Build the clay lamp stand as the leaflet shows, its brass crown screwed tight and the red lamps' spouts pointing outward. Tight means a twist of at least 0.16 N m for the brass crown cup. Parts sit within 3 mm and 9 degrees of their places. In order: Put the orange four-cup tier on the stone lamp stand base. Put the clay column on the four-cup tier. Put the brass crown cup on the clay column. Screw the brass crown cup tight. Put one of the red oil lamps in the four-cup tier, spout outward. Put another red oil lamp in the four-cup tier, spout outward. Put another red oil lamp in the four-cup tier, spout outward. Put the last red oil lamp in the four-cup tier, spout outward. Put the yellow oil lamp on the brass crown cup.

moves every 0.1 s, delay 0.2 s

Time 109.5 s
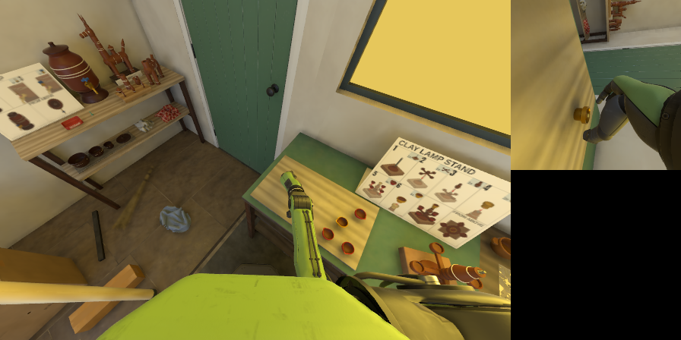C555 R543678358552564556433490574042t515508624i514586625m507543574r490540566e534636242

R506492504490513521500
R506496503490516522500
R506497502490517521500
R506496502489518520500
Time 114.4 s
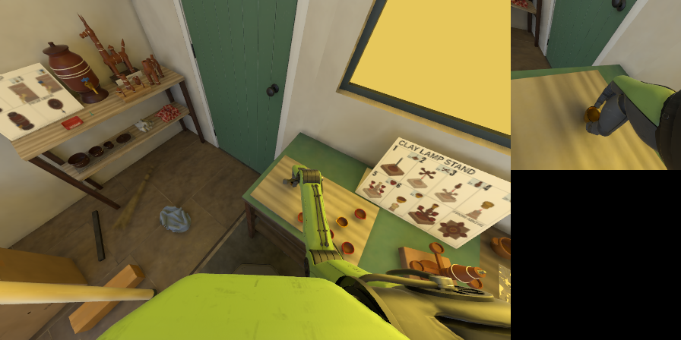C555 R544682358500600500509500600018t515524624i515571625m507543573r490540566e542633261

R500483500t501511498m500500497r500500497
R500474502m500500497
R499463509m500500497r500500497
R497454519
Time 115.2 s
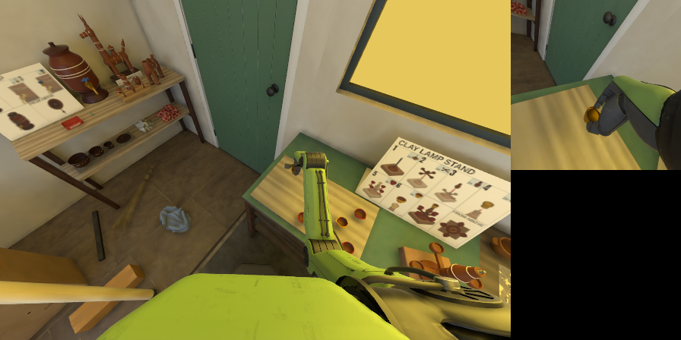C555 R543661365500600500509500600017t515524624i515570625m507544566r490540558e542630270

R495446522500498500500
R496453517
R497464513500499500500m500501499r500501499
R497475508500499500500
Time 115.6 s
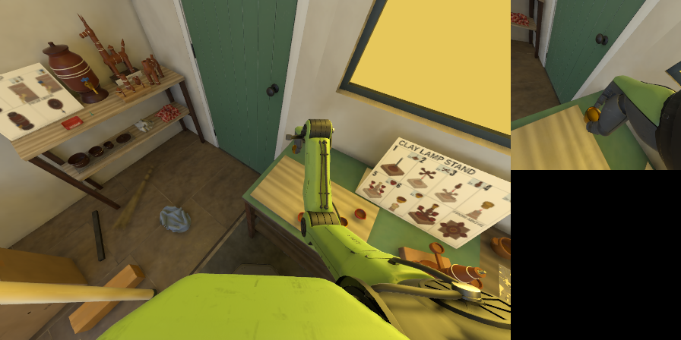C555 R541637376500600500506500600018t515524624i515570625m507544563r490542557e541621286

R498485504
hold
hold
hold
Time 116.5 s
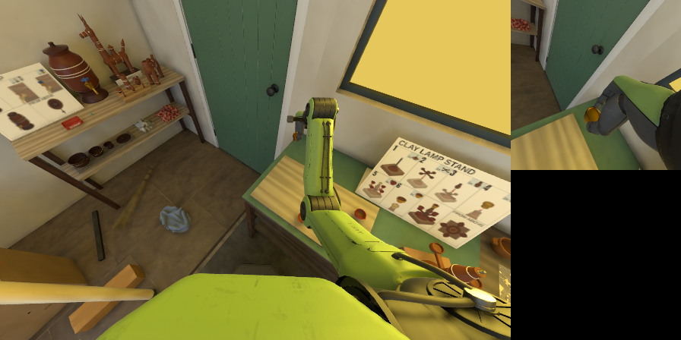C555 R540626380500600500505500600018t515524624i515570625m507545562r490543556e540615294

R501499500 B500500467
B500500458
R501499499 B500500451
B500500444
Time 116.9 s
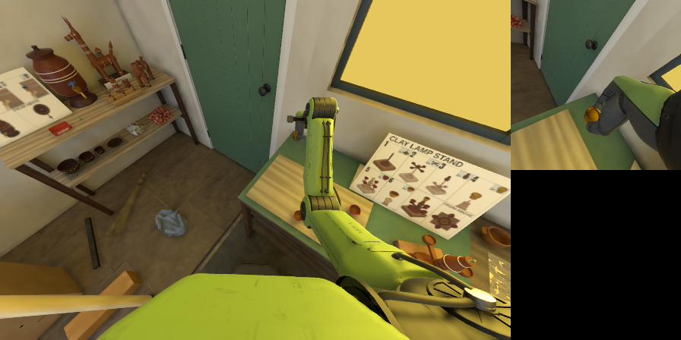C555 R541626380500600500505500600018t515524624i515570625m507545562r490543556e541615294

B500500436
R501500499 B500500430
B500500426
B500500422
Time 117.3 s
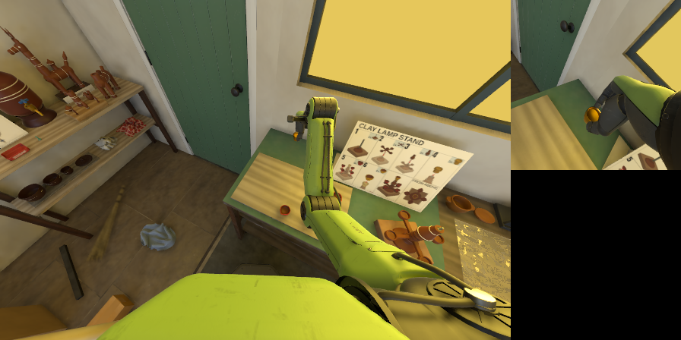C555 R541626380500600500505500600018t515524624i515570625m507545562r490543556e541615293

B500500418
B500500417
B500500416
B500500416
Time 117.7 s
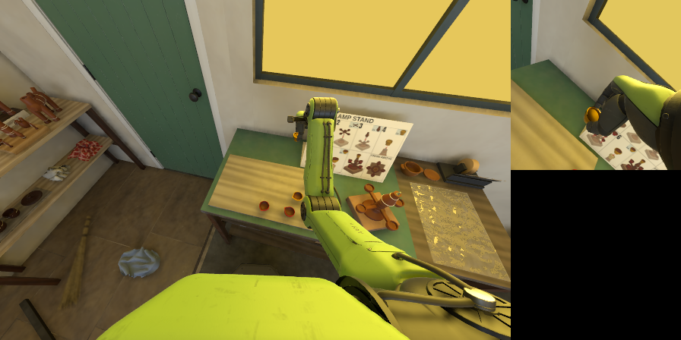C555 R541626380500600500505500600018t515524624i515570625m507545562r490543556e541615293

B500500417
B500500420
B500500424
B500500428
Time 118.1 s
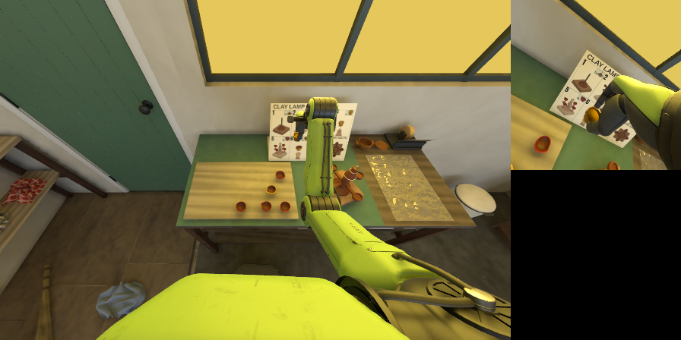C555 R541626380500600500505500600018t515524624i515570625m507545562r490543556e541615293

B500500434
B500500440
B500500448
B500500455
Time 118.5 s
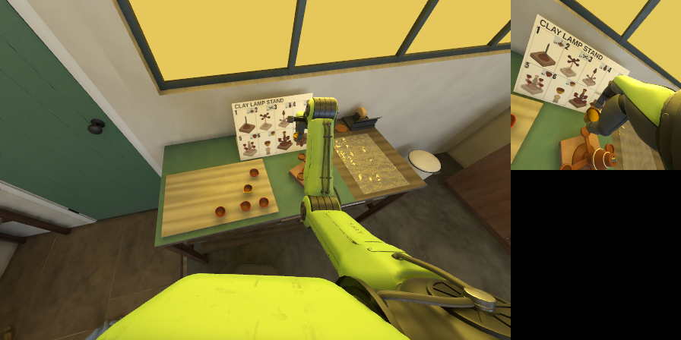C555 R541626380500600500505500600018t515524624i515570625m507545562r490543556e541615293

R499499500 B500500464
B500500473
B500500482
R499500501
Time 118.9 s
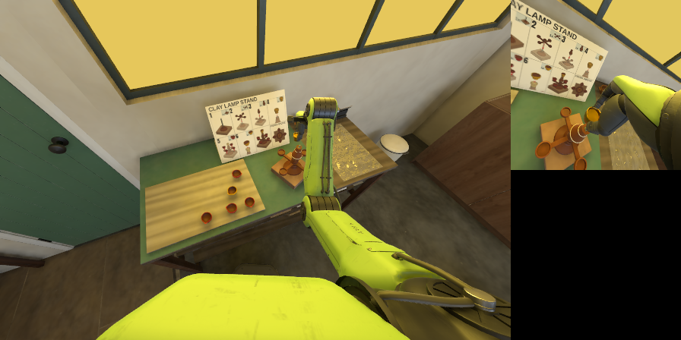C555 R541626380500600500505500600018t515524624i515570625m507545562r490543556e540615294

hold
hold
hold
hold
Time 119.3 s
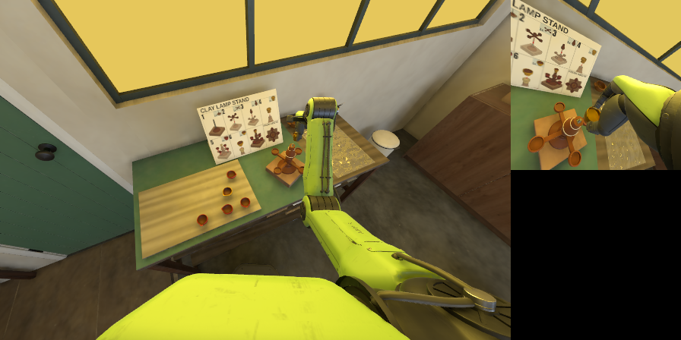C555 R540626380500600500505500600018t515524624i515570625m507545562r490543556e540615294

hold
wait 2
R499501500
R498503500500499500500
R498505500
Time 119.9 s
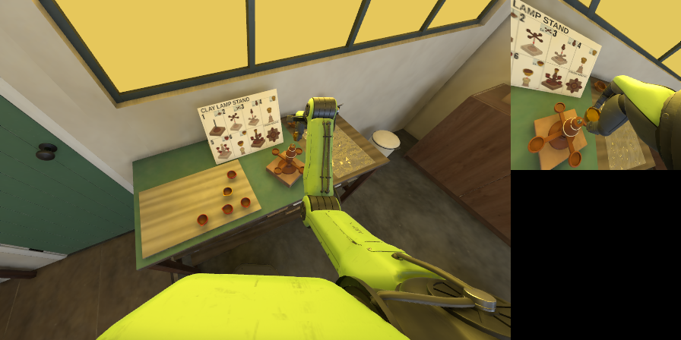C555 R540626380500600500505500600018t515524624i515570625m507545562r490543556e540615294

R498505501
R498505501500499500500
R498505500
R498505500
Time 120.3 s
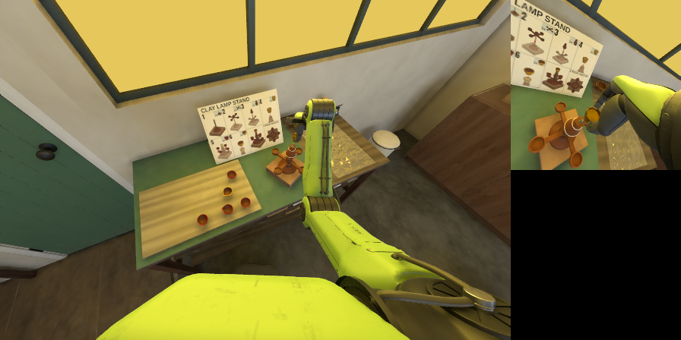C555 R540628381500600500504500600018t515524624i515570625m507545562r490543556e540615293

R499505500
R499505500
R499506500
R499506500
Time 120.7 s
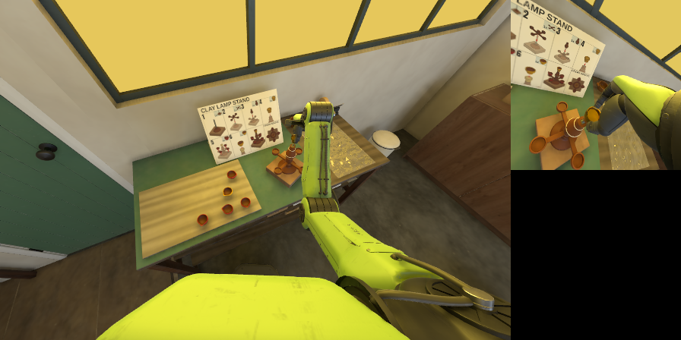C555 R539630381500600500503500600018t515524624i515570625m507545562r490543556e540616292

R500505500
R500504500
R500505500
R500505500
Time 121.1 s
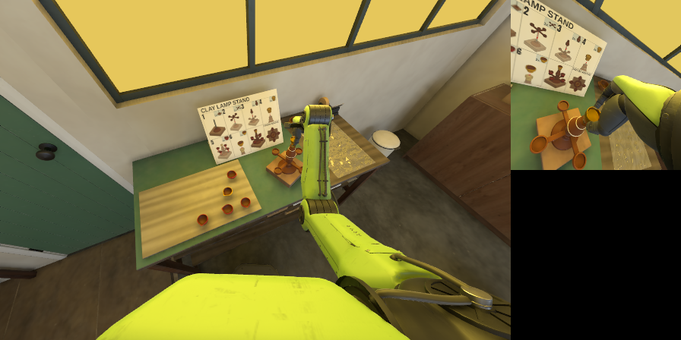C555 R539632381500600500503500600018t515524624i515570625m507545562r490543556e539617292

R500505499
R500504500
R500503500
hold
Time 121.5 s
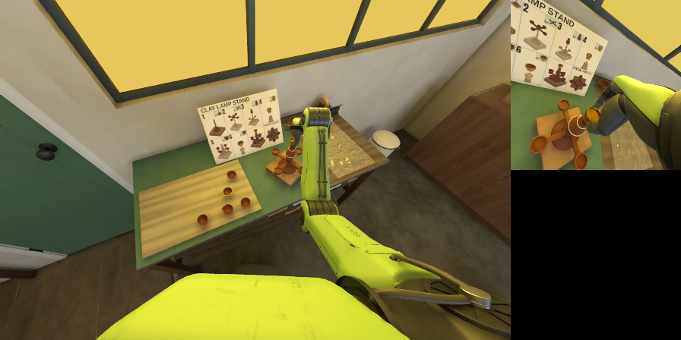C555 R539635381500600500503500600018t515524624i515570625m507545562r490543556e539617291

R500502500500499500500
hold
hold
R500500500500500500500
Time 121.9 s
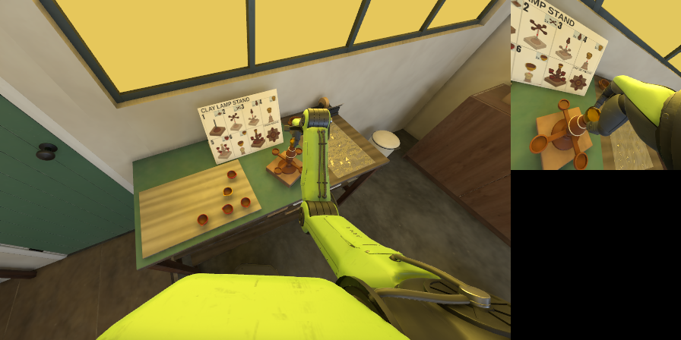C555 R539635381500600500503499600018t515524624i515569625m507545562r490543556e540618291

hold
hold
hold
R500500500
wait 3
Rt502510498
Rt501505499i501495499
Rt499500500i500501500
Rt500498500i500502500
Rt500497500i500503500
Rt500496500i500503500
Rt500492500i500508500m500499503r500499503
Rt500487500i500512500m500498507r500498506
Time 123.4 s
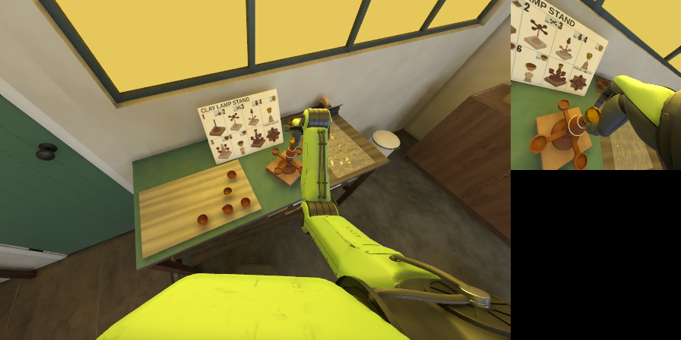C555 R539635381500600501502499600023t515521625i515572625m507545562r490543556e539618290

Rm500498508r500497507
Ri500506500m500499507r500499506
Rm499500505r500500504
hold
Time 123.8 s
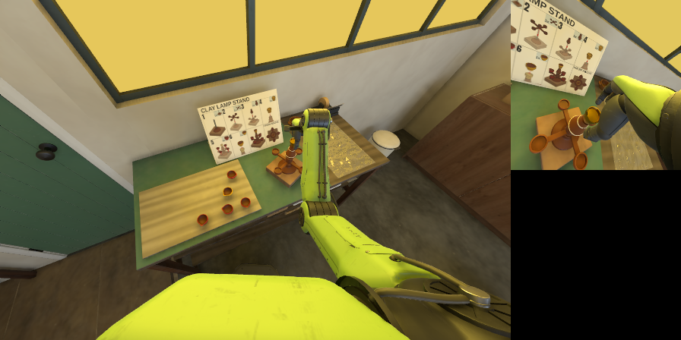C555 R539635381500600501502499600039t515509625i515584625m507543570r490540562e539618290

hold
Rm500500501r500500501
R499501498
R499501497
R498501496
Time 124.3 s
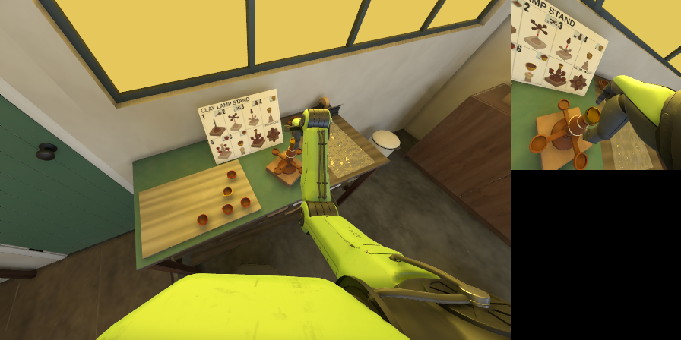C555 R539635381500600501502499600042t515508625i515585625m506543574r490540566e539618290

R498499496
R498499495499499500500
R498499495
R498500495
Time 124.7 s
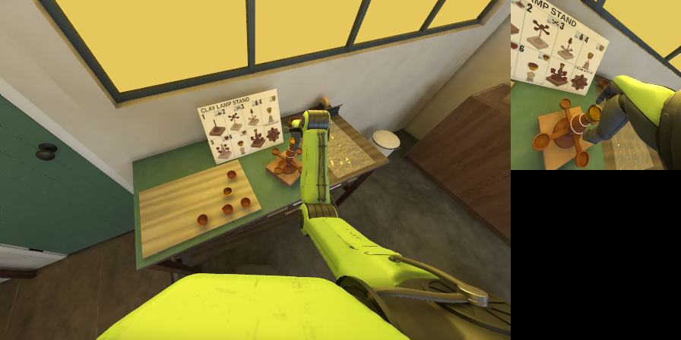C555 R538635379500600501502499600042t515508625i515585625m506543574r490540566e539619289

R501500494500501500500
R505500493500502500500
R510500491500504500500
R513500489500505500500
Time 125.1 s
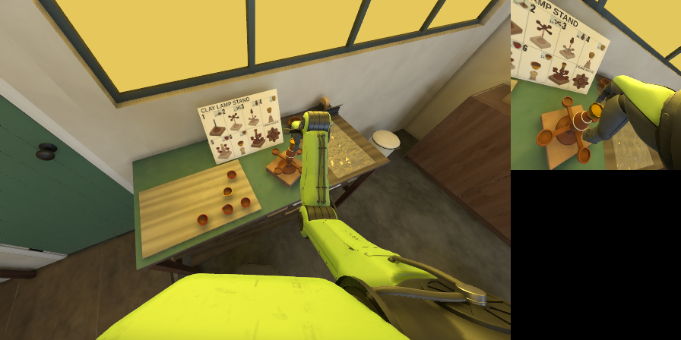C555 R538635377500600500502500600042t515508625i515587625m506543574r490540566e539619288

R511500484500504500500i500495500
R507500478500503500500i500493500
R497500474500500500500i501491501
R485500472499495500500i502492501
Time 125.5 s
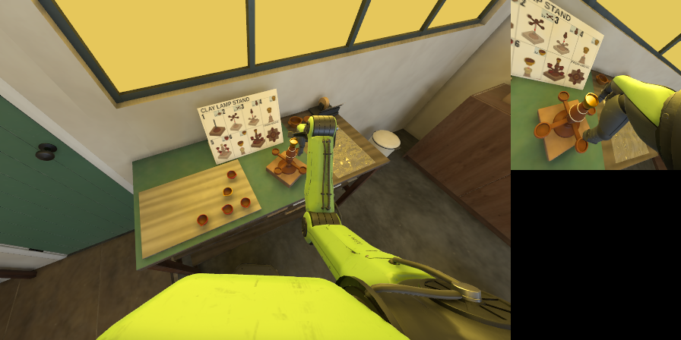C555 R543635372500600501508500600044t515508625i514591625m506543574r490540566e541622284

R475500485499491500500
R469500506499488500500i500501500
R479500525i500503500
R499500535500500500500
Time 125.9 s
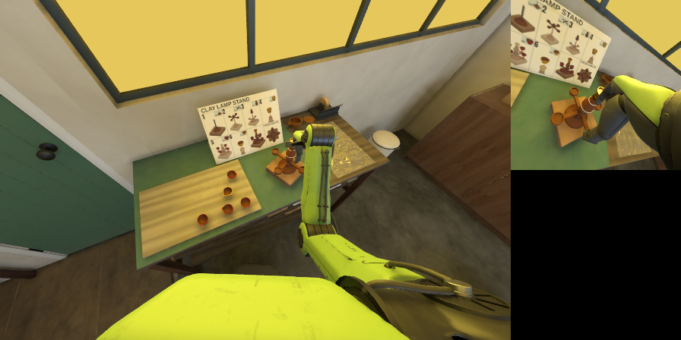C555 R536635364500600500500500600040t515508625i515582626m506543574r490540566e539626279

R515500529500505500500
R521500514501507500500
R521500500501508500500
R519500490500507500500i498498500
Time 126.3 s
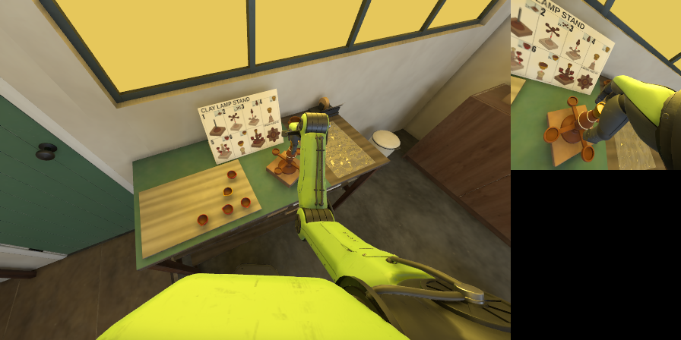C555 R536635375500600499499501600042t515508625i516586626m506543574r490540566e537620286

R515500483500505500500i498495500
R509500478500503500500i499493500
R498500473500500500500i501491500
R486500471500496500500i502492500
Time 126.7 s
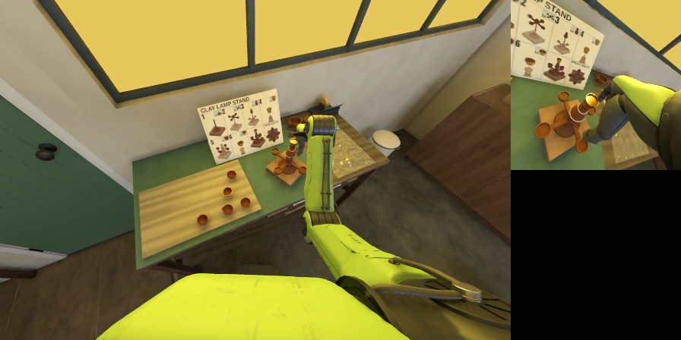C555 R543635372500600500508500600044t515508625i513591625m506543574r490540566e541622284

R475500484500491500500i501495500
R469501506499488500500i500501500
R479501525499492500500i500503500
R499501534500500500500
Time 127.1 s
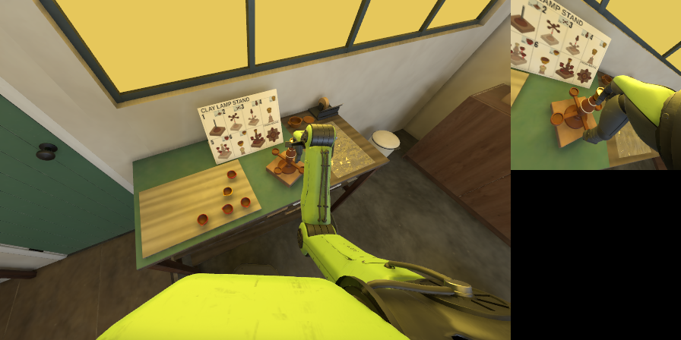C555 R536635364500600501500499600040t515508625i515582625m506543574r490540566e538626279

R515500528500506500500
R521499513500508500500
R522499499501507500500
R519500490501507500500
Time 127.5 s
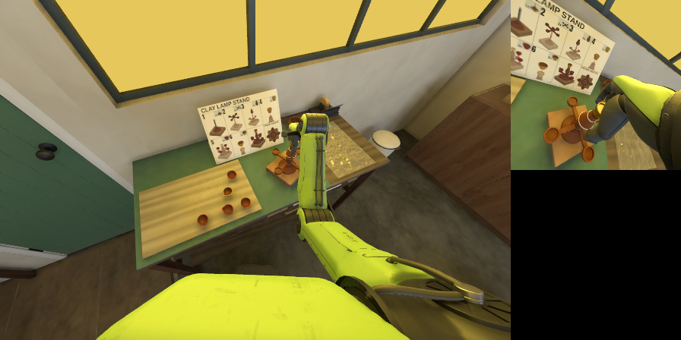C555 R536635375500600499500501600042t515508625i516586625m506543574r490540566e537621286

R514500483500505500500
R509500478500503500500i500493501
R498500473500500500500i501490501
R486501470500496500500i501490501
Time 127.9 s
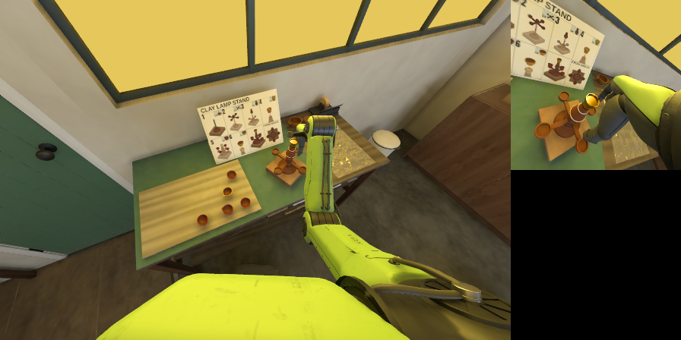C555 R542635372500600500508500600045t515508625i514592624m506543574r490540566e541622284

R475500483500491500500
R468500505499488500500i501500500
R478501525499492500500i501503500
R499501535499500500500i500504500
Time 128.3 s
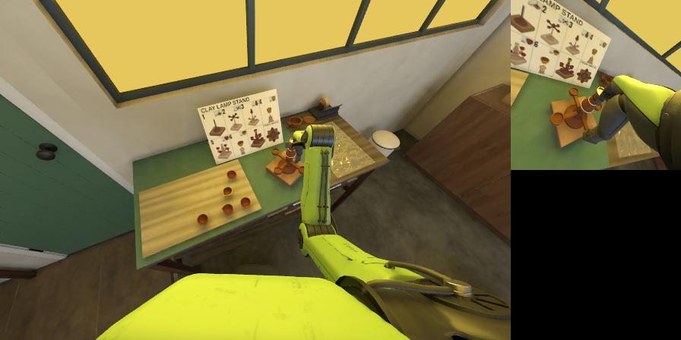C555 R536635364500600501500499600040t515508625i515581626m506543574r490540566e539626278

R516500528500506500500
R522499513501508500500
R521500499501507500500
R519500490500506500500
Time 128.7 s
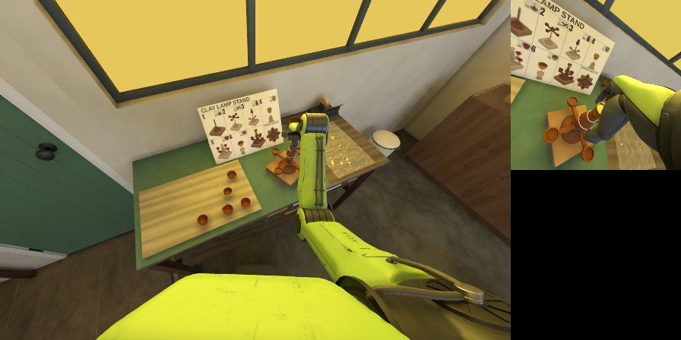C555 R536635375500600499500501600042t515508625i516587626m506543574r490540566e537620286

R514500483500505500500i499495500
R508500478500504500500i500492500
R498500473500500500500i501491500
R486500470500495500500i502491500
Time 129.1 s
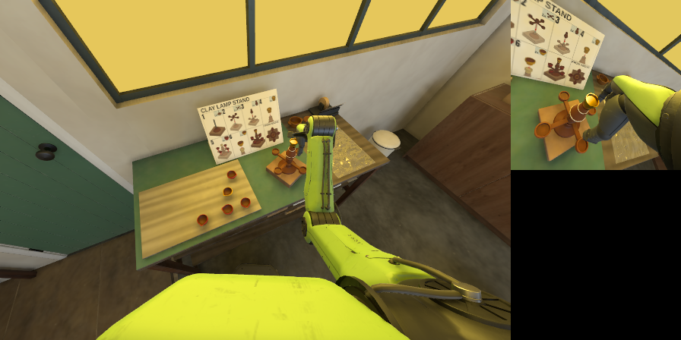C555 R542635372500600500508500600044t515508625i514591625m506543574r490540566e541622284

R474501483500491500500i502494500
R468501505499488500500i501500500
R479501525i500503501
R500500535500500500500
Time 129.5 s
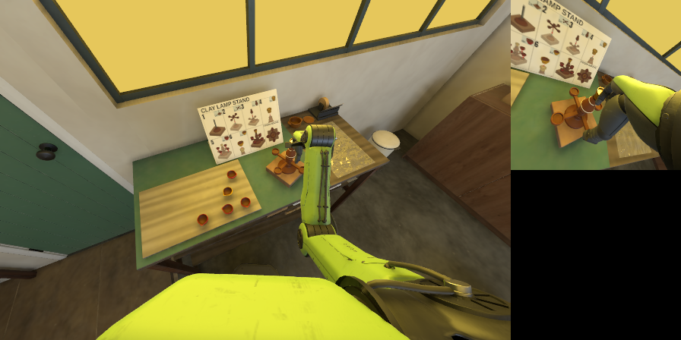C555 R536635364500600501499499600040t515508625i515581625m506543574r490540566e538626279

R516500528500506500500i500502500
R521499513500508500500i500501500
R521500499501507500500
R519500490501507500500i498498500
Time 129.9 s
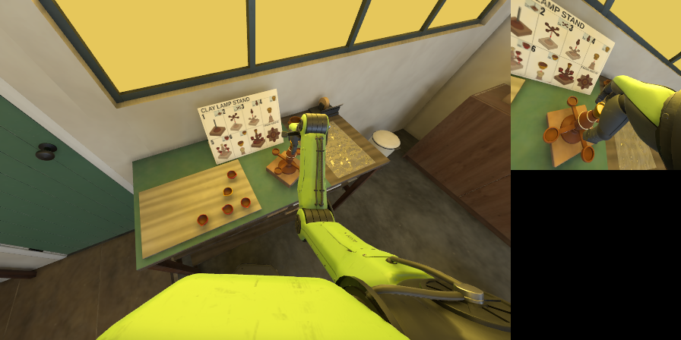C555 R535636375500600499498501600041t515508625i516586626m506543574r490540566e537621286

R515500483500505500500i498495500
R509500478500503500500i499492500
R498500473500500500500i501491500
R486500470500496500500i502491500
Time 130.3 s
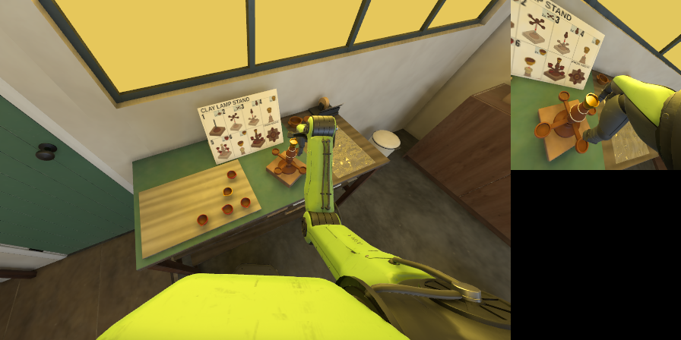C555 R543635372500600500507500600044t515508625i513591625m506543574r490540566e541622284

R475500483500491500500
R468501505499488500500i501501500
R479501525i500503501
R500501535499500500500
